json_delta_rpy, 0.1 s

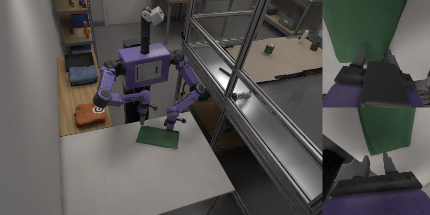R 305 -105 58, 23 -15 -96, 81 -52 27, 40. L 445 52 22, 0 0 -100, -82 57 0, 56. Base. Camera 1357 -528 1329, -63 34 -70, 41 91 7

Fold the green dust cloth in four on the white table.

{"right": {"position": {"x": 2.5, "y": -1.5, "z": 1.5}, "rotation": {"roll": 0.3, "pitch": 0.0, "yaw": -2.0}}, "left": {"position": {"x": -0.1, "y": 0.4, "z": 2.5}}}
